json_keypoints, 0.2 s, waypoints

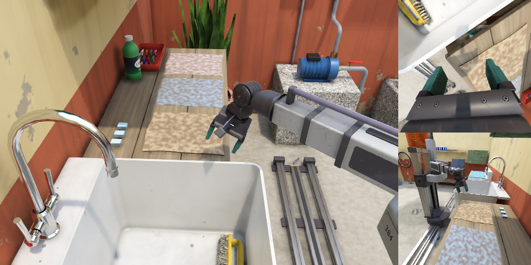R 522 -378 904, 34 -5 -94, 90 -28 34, 80. Base. Camera 550 457 1559, 4 -80 -60, -100 -5 0
{"arm": {"points": [481.1, -372.6, 1016.7, 476.6, -364.5, 887.0, 566.8, -392.1, 920.9]}, "base": [0.0, 0.0, 0.000]}

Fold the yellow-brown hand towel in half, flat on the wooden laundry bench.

{"arm": {"points": [464.1, -433.8, 1019.4, 472.0, -430.5, 889.6, 560.3, -448.8, 933.3]}, "base": [0.0, 0.2, 0.000]}
